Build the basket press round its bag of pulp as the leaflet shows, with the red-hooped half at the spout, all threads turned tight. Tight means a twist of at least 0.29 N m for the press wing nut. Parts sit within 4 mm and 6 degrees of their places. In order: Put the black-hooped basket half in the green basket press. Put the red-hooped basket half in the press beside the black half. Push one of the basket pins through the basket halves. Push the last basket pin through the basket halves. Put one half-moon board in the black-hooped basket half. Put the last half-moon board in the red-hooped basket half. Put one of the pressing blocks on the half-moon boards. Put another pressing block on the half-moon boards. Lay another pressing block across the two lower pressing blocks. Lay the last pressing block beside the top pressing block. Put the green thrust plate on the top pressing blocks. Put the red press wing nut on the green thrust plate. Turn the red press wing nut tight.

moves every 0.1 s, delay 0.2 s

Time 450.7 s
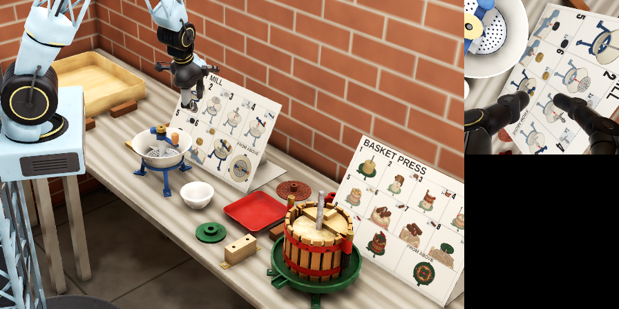C532 R469738718514594532522465591032t500471676i530622659m500526678r470625657e429574643

R467508537493481503500
R467510535492482503500e515515525
R468512532492482503500e517517526
R468515529492482504500
R468518526492482504500
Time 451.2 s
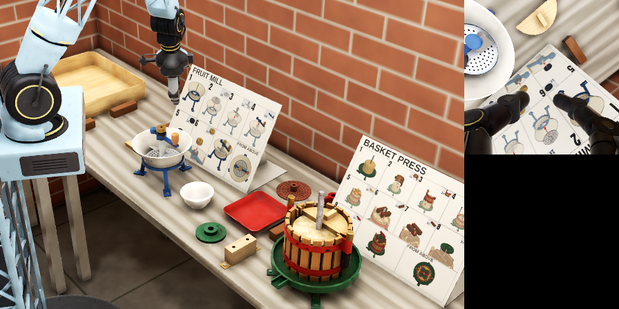C532 R452742736501598521492479597032t500471676i530622659m500526678r470625657e434580656

R468522523492482504500
R467525520492482504500
R467529517492482504500
R468533514492482503500
R469539509493482503500
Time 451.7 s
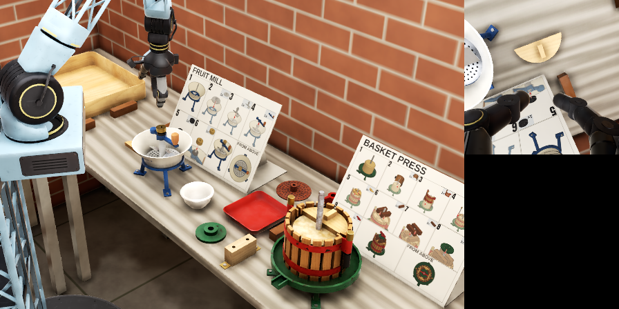C532 R436754747490599505463491592032t500471676i530622659m500526678r470625657e443593673

R469543505494482503500
R474544501495483503500
R480540499496485502500
R488531499498491501500
R494521499499496500500
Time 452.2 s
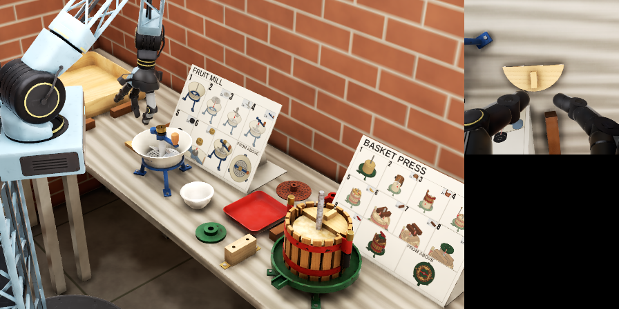C532 R422775749486599491437498578032t500471676i530622659m500526678r470625657e448611692

R498511499
hold
R501500500501500500500
hold
hold
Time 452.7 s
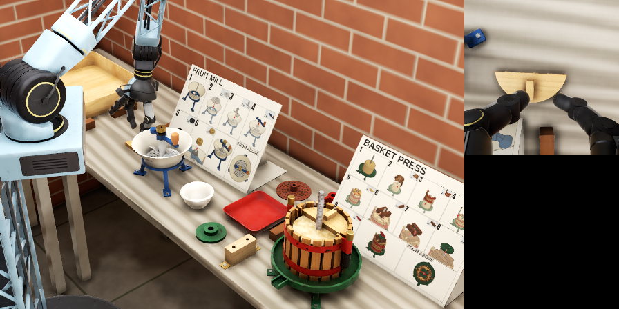C532 R420781749486598489434499575032t500471676i530622659m500526678r470625657e448615696

R500506499
R501513497
R504518493
R508518490
R508519490
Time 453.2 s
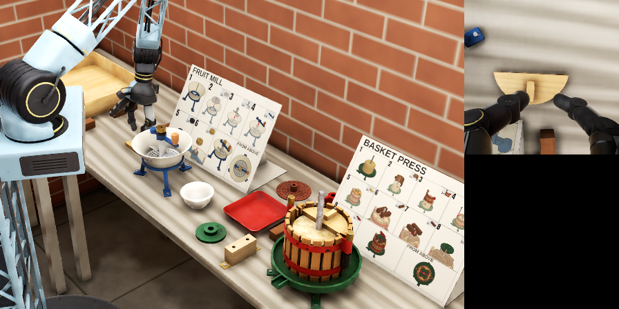C532 R421785748486598490434498575032t500471676i530622659m500526678r470625657e449618697

R505519493
R502517497
R500514499
R500507500
hold
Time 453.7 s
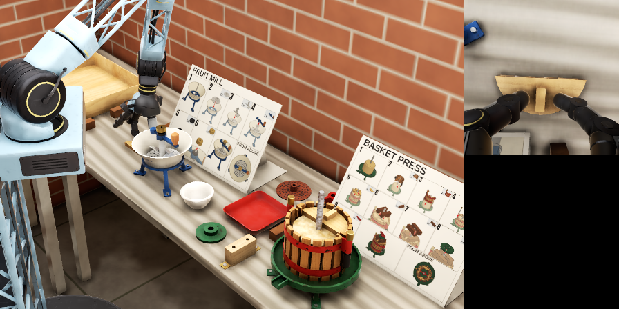C532 R423794745486598490434498575032t500471676i530622659m500526678r470625657e451624700

R500502500
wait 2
R500500500t500502500i500503497m500497500
R500499500t500504500m500495500
hold
Rt500504500i500503497m500495500
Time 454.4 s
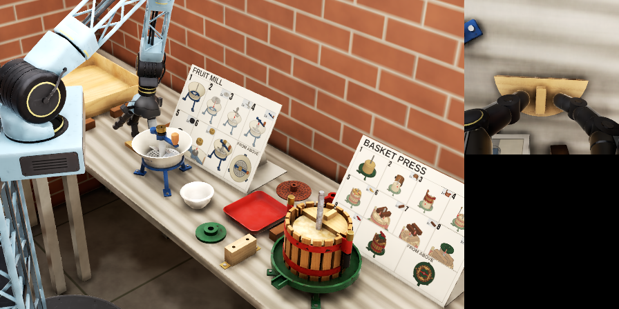C532 R423794745486599489434499575030t500472675i530622660m500525678r470625657e450624701

Rt500504500m500495500
Rt500504500m500495500
Rt500504500m500495500
Rt500504500m500495500
Rt500504500m500495500
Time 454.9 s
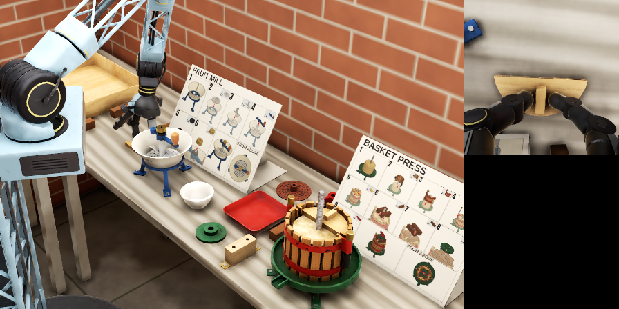C532 R423794745486598490434498575017t500477675i530621660m500518678r470625657e450623700

Rt500504500m500495500
Rt500502499m500495498r500499501
Rt500510496i500501499m500482492r500494505
Rt500518492i500497503m500471484r500493506
Rt500521490i500493505m500468482r500493506
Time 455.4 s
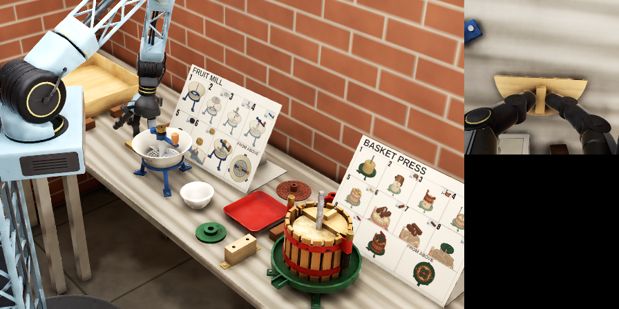C532 R423794745486598490434498575010t500480675i530621661m500513678r470624658e450623700

Rt500522490i500492506m500468482r500492506
Ri500506495r500507494
Rt500521491i500510492r500509492
Ri500509493
Ri500505495
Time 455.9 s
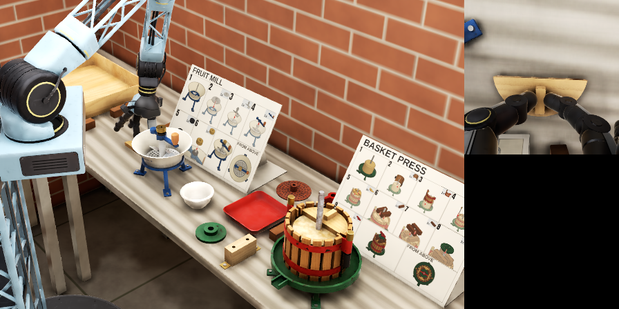C532 R423794745486598490434498575007t500482675i530617663m500512677r470619662e450624700

Ri500504496
Ri500503497
hold
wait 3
R497490503
R494480507
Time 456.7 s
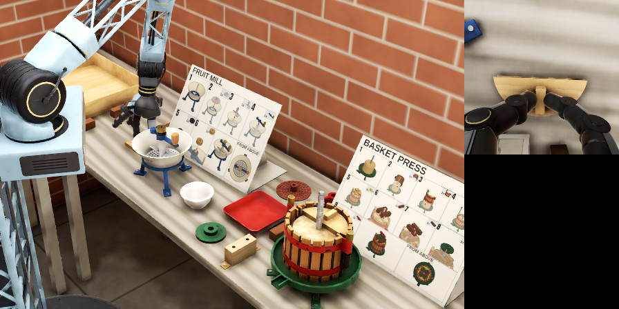C532 R423794745486598490434498575007t500482675i530626656m500513677r470626655e450624700

R492469510500501500500
R492464510500503500500
R496456509500507500500
R500449507500511501500
R504444505500514501500
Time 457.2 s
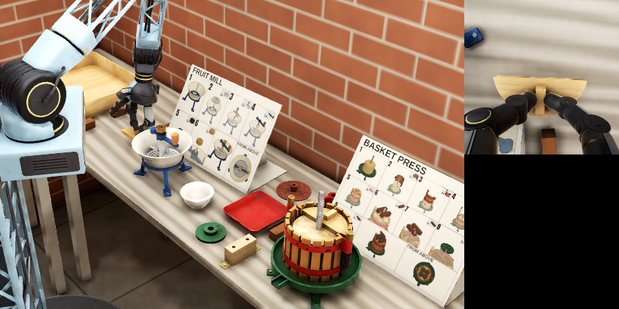C532 R420779749486599491438498578007t500482675i530626656m500513677r470626655e447613695

R508443503500515501500
R510444500500515500500
R512447495499516500500
R515454490499517501500e491472464
R517460486499518501500e493475464
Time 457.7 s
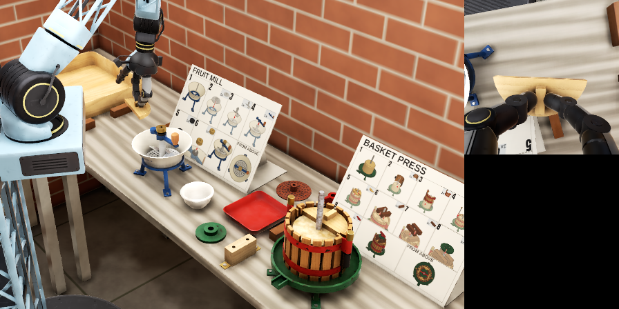C532 R424751750484599495459498591007t500482675i530626656m500513677r470626655e441595678

R521467480499519501500
R523470474500520500500
R527475468500521500500
R529479463500520501500
R532483459499520501500
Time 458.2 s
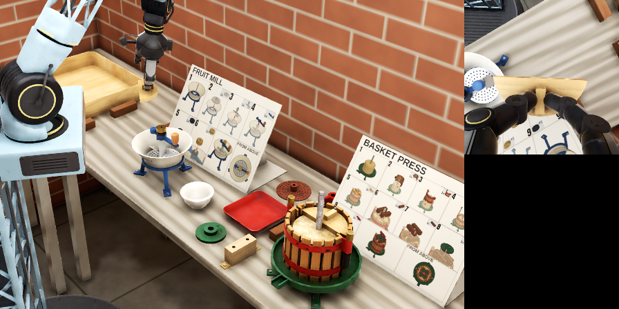C532 R434734739483599501492498600007t500482675i530626656m500513677r470626655e435582660

R533485455499520501500
R533487453499520500500
R533489452500520500500
R534491451499519500500
R533492451499519500500
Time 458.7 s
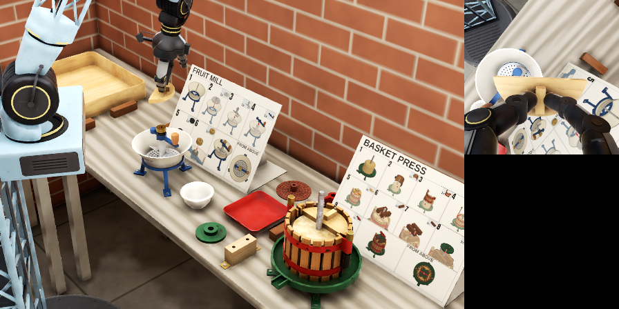C532 R450727717484598507527497596007t500482675i530626656m500513677r470626655e428573642

R533493451499519500500
R532494450500519500500
R531495449500518500500
R531495449499518500500
R530496449499518500500
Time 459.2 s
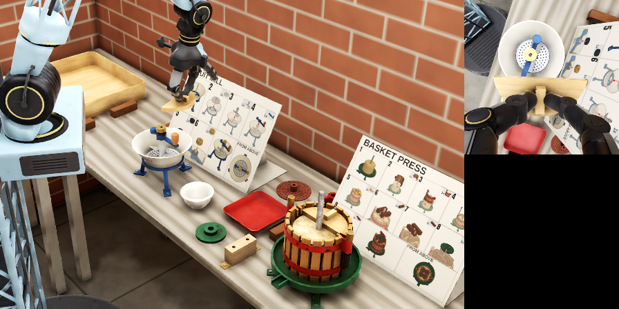C532 R467723692487598512557497582007t500482675i530626656m500513677r470626655e421569629

R530496449499518500500
R529497448499519500500
R529496448499519500500
R528497449499519500500
R528497448499519499500
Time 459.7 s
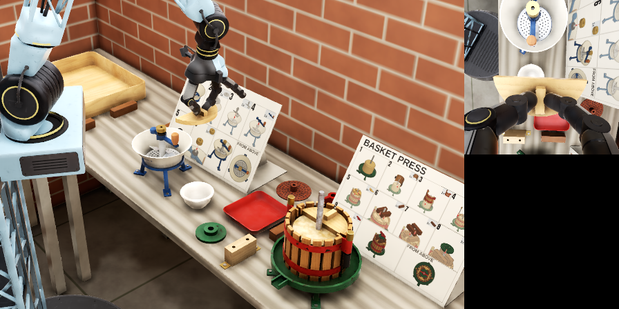C532 R481722666491598515580498560007t500482675i530626656m500513677r470626655e419568621

R528498447499519499500
R527499447499519500500
R526500447500520500500
R526500448500520500500
R525501448499520500500
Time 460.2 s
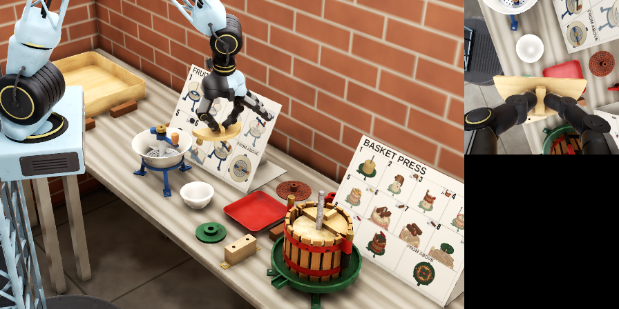C532 R494721643496598517594499533007t500482675i530626656m500513677r470626655e419568615

R526502448499520500500
R526503449499520499500
R525503450499520499500e511507483
R524504453499520500500
R525505454499521500500
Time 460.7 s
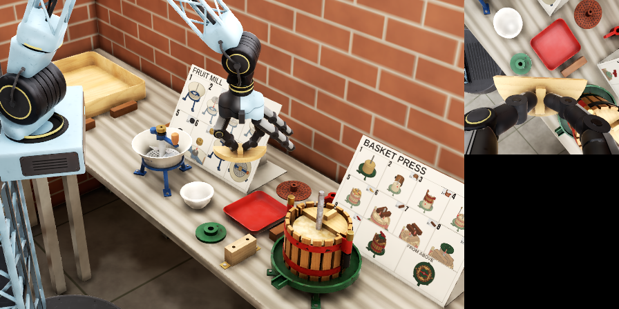C532 R508722614502598517600498495007t500482675i530626656m500513677r470626655e425572606

R526507456499521499500
R526508458499520499500
R526510462500520499500
R529512465500520500500
R531513469499520500500
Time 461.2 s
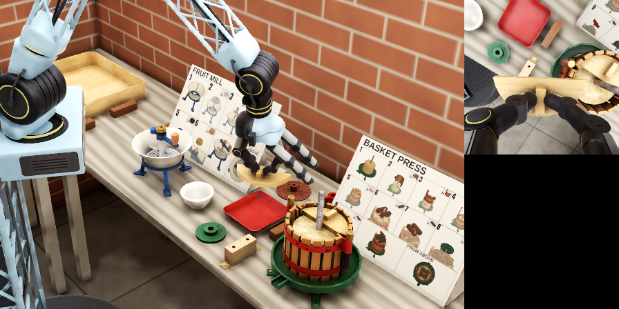C532 R521725592508598515592499460007t500482675i530626656m500513677r470626655e434577599

R534515473499520499500
R537519478499519499500
R538523480499518499500
R535524486499515499500
R527523491499511499500
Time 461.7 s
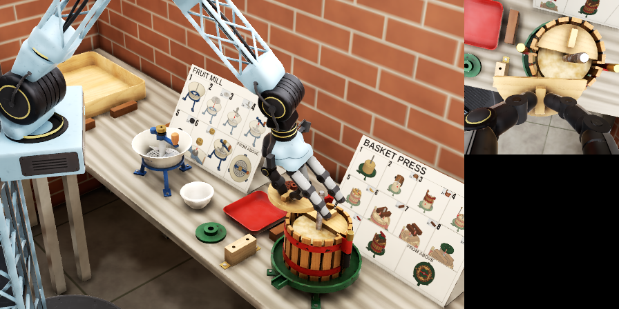C532 R536733579512599512575499434007t500482675i530626656m500513677r470626655e445585596

R516520496500506499500
R506517499
R501510500
hold
hold
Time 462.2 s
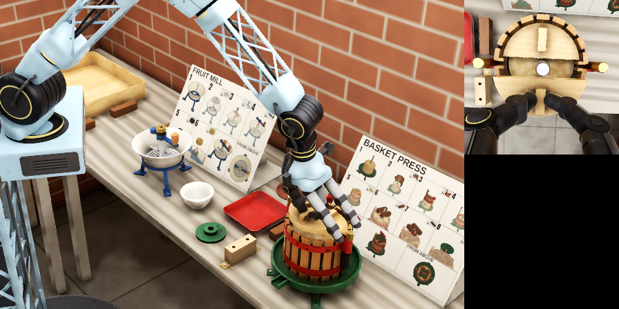C532 R546743575514599510566499424007t500482675i530626656m500513677r470626655e457595595

R503503503499501500500
R506507505
R505514505
R502518501
R499519500
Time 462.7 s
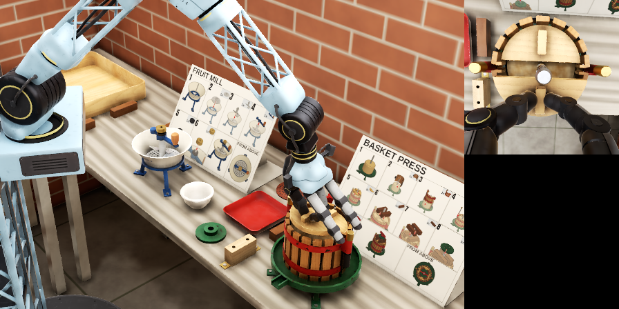C532 R548745577514599509565498424007t500482675i530626656m500513677r470626655e459596596

R500516500
R499512501
R499508500
R500504500
hold
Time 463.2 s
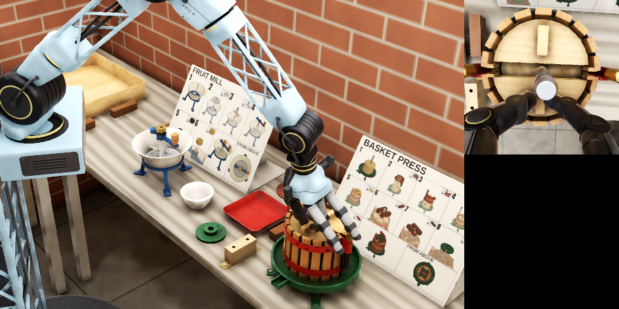C532 R548754577514599509565498424007t500482675i530626656m500513677r470626655e463601595

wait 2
R500500500t500516494m500475488
R500499500t500505498m500491497
Rt500499500m500500501
R500499500m500501500
hold
Rt500499500m500500499
Rt500497500m500502499
Rt500496500m500504499
hold
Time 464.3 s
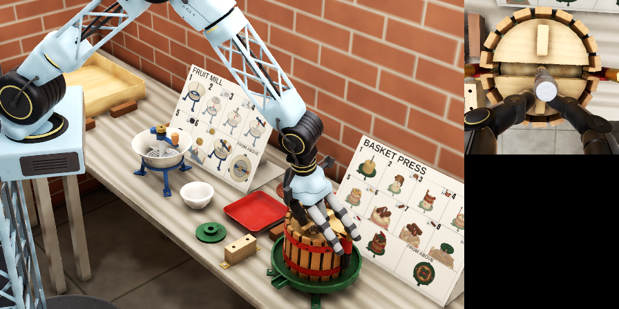C532 R548754577514599509565498424013t500479675i530626656m500515678r470626655e463601595

R500499500t500499500
R500491500t500496500i500499501m500506500r500499501
R499481501t500493501m500509501
R493474505499498500500t500489501m500511501
R486474511498496500500t500487501m500512501r500499501
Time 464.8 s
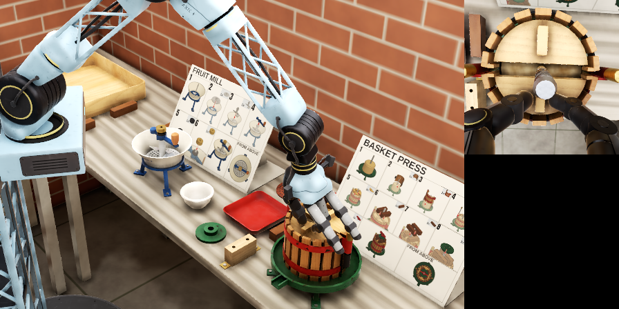C532 R548750577514599509565498424025t500474675i530625656m500522677r470626656e461599595

R477474519497494499500t500487500m500512500
R469474527497492498500t500487500m500512500
R463475534496490496500t500487500m500512500
R462478539496489495500t500487500m500512500
R464483545495488494500t500487500m500512500
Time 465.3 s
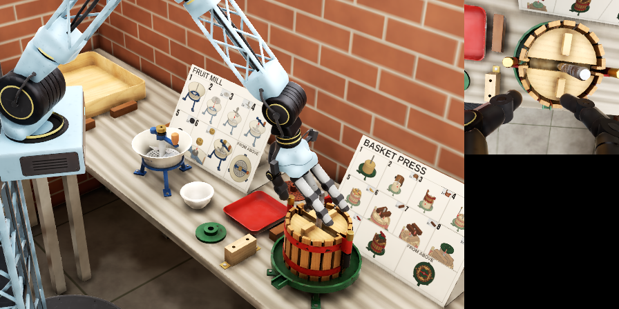C532 R538738585516598507572493430056t500459676i530625657m500538678r470625657e451589601

R467486548495488494500t500487500m500512500
R469489550496489493500t500487500m500512500
R470490551496489493500t500487500m500512500
R472492550497490493500t500487500m500512500
R474493551497490493500t500486500m500512500
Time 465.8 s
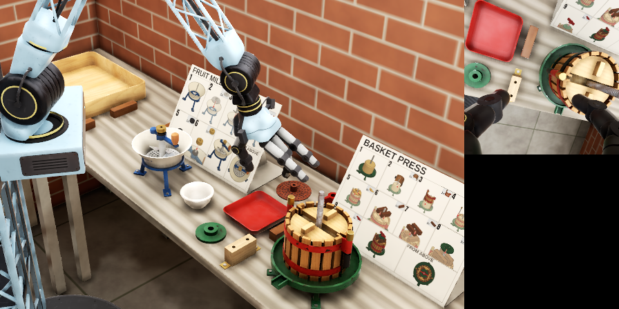C532 R519730611528596502583477449094t500439676i530625657m500557678r470625657e429573616

R477495545497492493500t500487500m500512500
R481496538498493494500t500489500m500511500e481493517
R484497534498494495500t500492499e484495514
R487498529499495497500t500496499e487496514
R488498525499496498500t500499499e489497516
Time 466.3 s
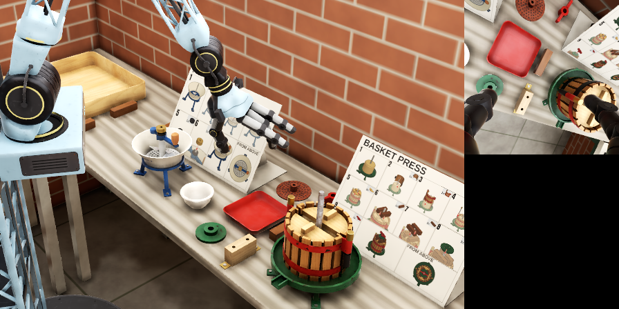C532 R509728632539592502585465462128t500423677i530625657m500574679r470625657e418568626

R490498521499497498500e491497515
R491498519499497498500
R492498519499497498500
R491499519499497498500
R491499519499497498500
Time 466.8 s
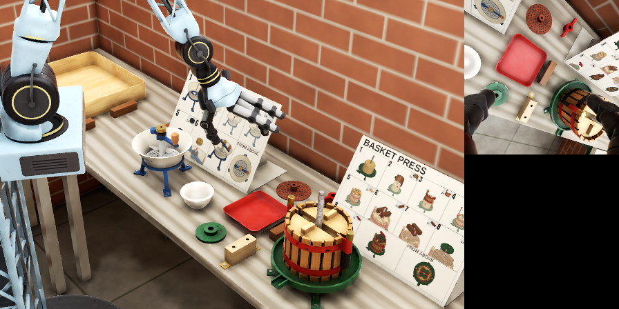C532 R504727643542591503586461467129t500422676i530625657m500575679r470625657e414567633

R491499518499497499500
R492499518499497499500
R492499517499497499500
R491499517499497498500
R491499518498497498500
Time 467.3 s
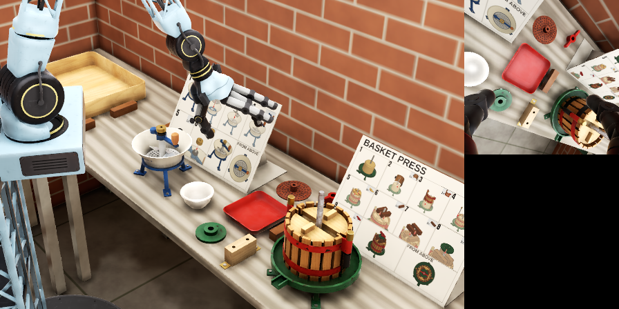C532 R500726653544590504587458473129t500422676i530625657m500575679r470625657e408566643

R491499519498497499500
R491499520498497499500
R490499520499497499500
R490499520499496499500
R490500520499496499500
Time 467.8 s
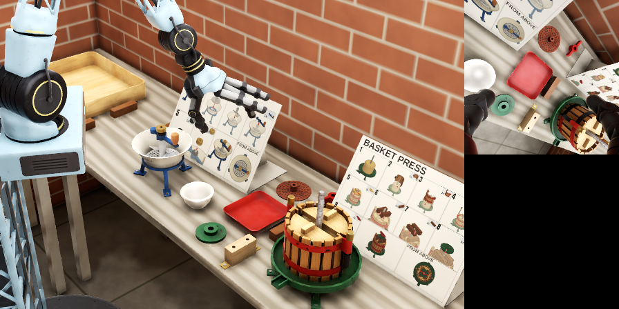C532 R495725662546589504587455479129t500422676i530625657m500575679r470625657e402566652

R489500521498496499500
R488499524498496499500
R487499526498496499500
R487499526498496499500
R484500529497496500500
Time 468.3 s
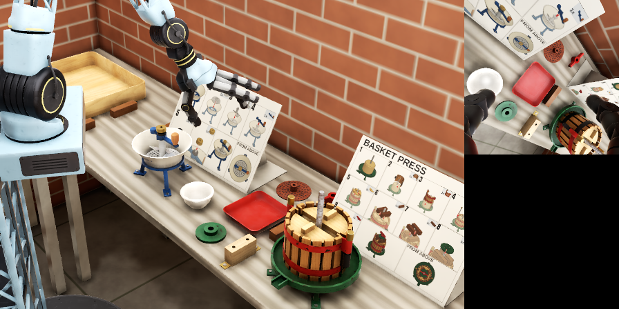C532 R490725674547588505587454486129t500422676i530625657m500575679r470625657e394567660

R482500534497495500500
R480500538497494500500e479504516
R478500542496493500500e479504514
R474500549495492501500e478505514
R470500556494491502500e479505516
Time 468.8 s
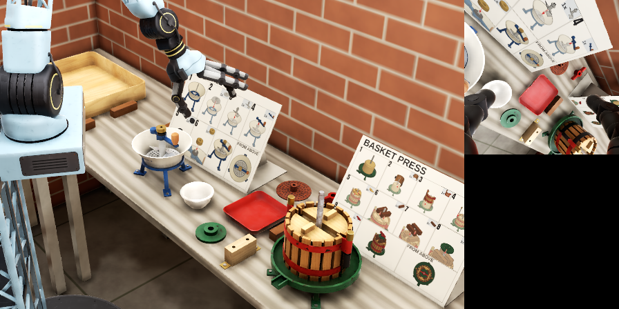C532 R482725688547588504588453494129t500422676i530625657m500575679r470625657e386569668

R470501553493492503500e485505514
R472501551493491503500
R472502551493491503500
R471503552492491504500
R472504552491491505500
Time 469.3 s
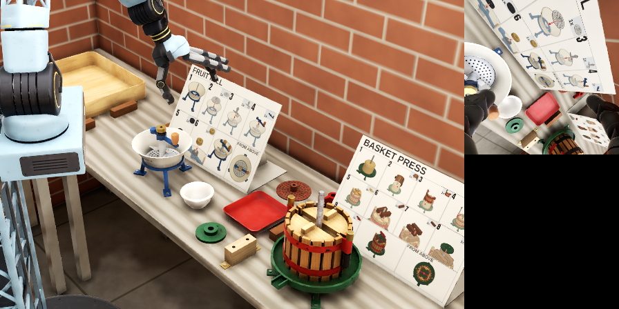C532 R468725714544590501589456513129t500422676i530625657m500575679r470625657e377572676

R472505552491491505500
R473507552490491505500
R473510553489490505500
R475513553489489506500
R477517551488489506500
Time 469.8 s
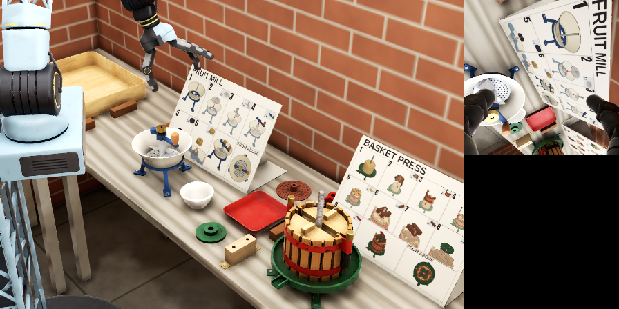C532 R452729743537592490588468536129t500422676i530625657m500575678r470625657e375580690

R480522550487489505500
R484531547488489504500
R490540542489490504500
R496547532491491503500
R500552524492491502500
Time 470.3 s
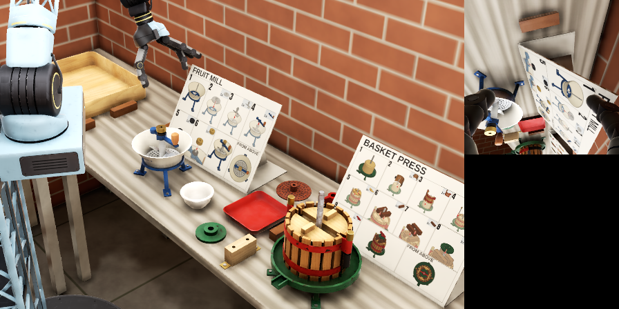C532 R442742767533592477581486557129t500422676i530625657m500575678r470625657e378598712

R502556518493491501500
R503557513494492501500
R504552509495493500500
R504545506497494500500
R502534503499496500500
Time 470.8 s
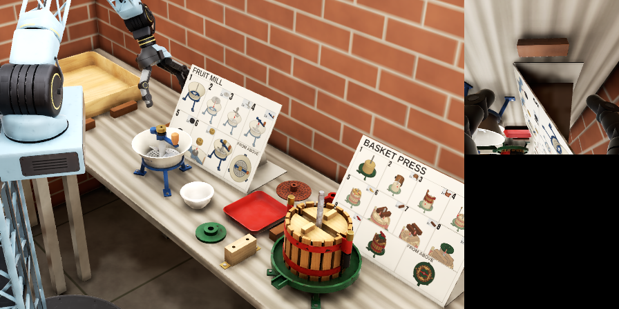C532 R443769776534589468573497568129t500422676i530625657m500575678r470625657e382622730

R501524501
R500512499
hold
hold
R501499500
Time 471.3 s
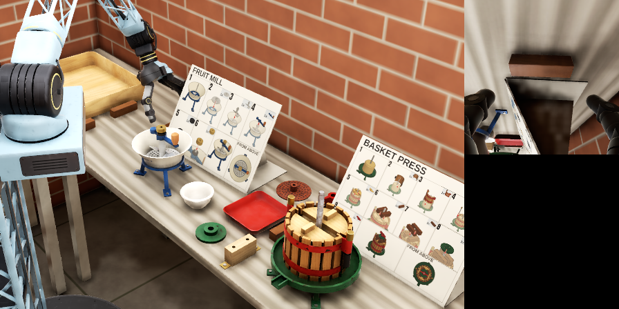C532 R444780777535588468570497571129t500422676i530625657m500575678r470625657e382630734

hold
R500504500
R499512501
R499522502
R500529502499500500500
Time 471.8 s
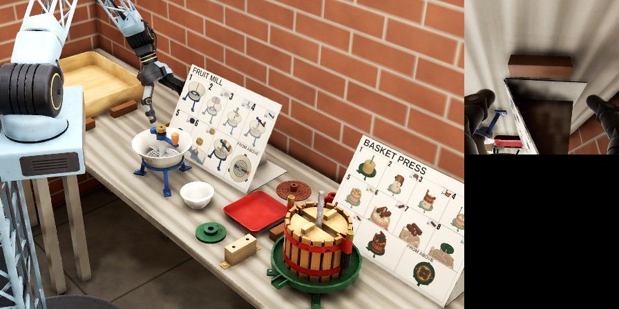C532 R444781777535588469570497571129t500422676i530625657m500575678r470625657e382631735

R500529501
R500523500
R500514500
R500507499
hold
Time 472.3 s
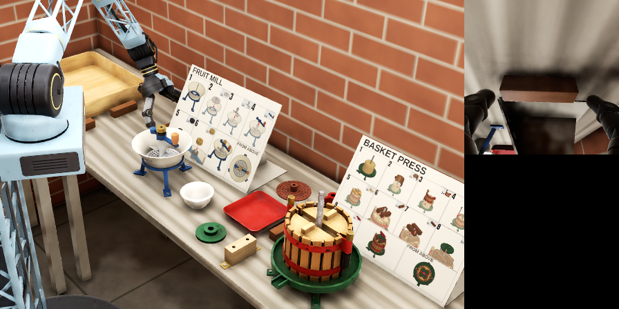C532 R444794778535588468570498571129t500422676i530625657m500575678r470625657e383641739

hold
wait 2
Rt500508500i500501499m500494500r500502499
Rt500508501m500486502
Rt500508501m500486502
Rt500508500i500501499m500486501r500501499
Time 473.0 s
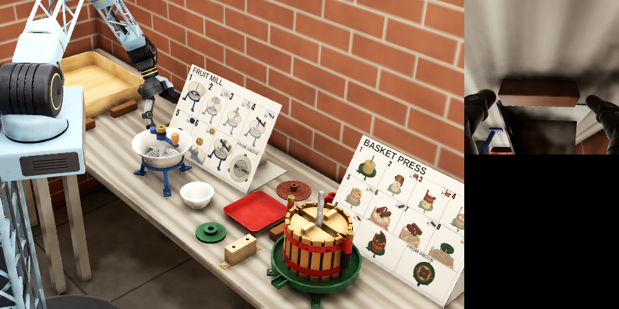C532 R444794778535588468570498571120t500427676i530625656m500570679r470627655e383642739

Rm500488501
Rt500506499m500489500
Rt500507499m500486500
Rt500509500
Rt500513500
Rt500517501
Rt500520501
